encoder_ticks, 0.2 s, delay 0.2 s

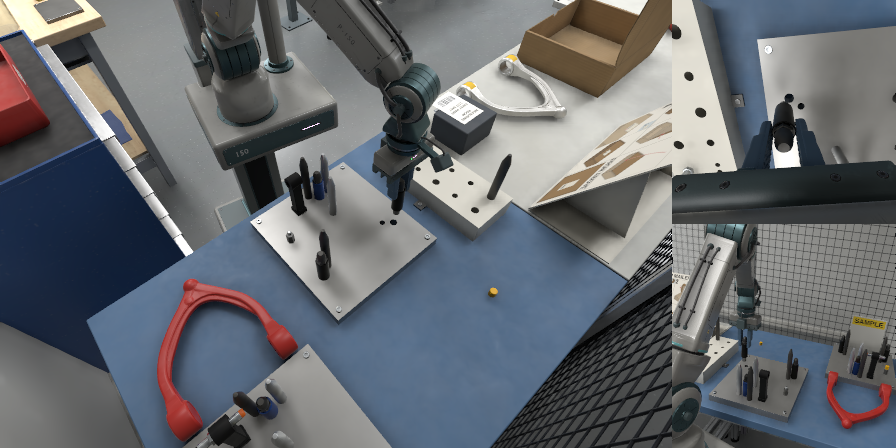R joints -1 31 23 102 -15 50 18, 541 161 128, 0 1 -100, 21 -98 -1, 24. Torso joints 507. Camera 934 -162 711, -53 24 -81, 47 88 -4
2035,2399,2308,3206,1883,2622,2254,24,507

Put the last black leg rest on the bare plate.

2053,2415,2318,3208,1864,2607,2257,0,507
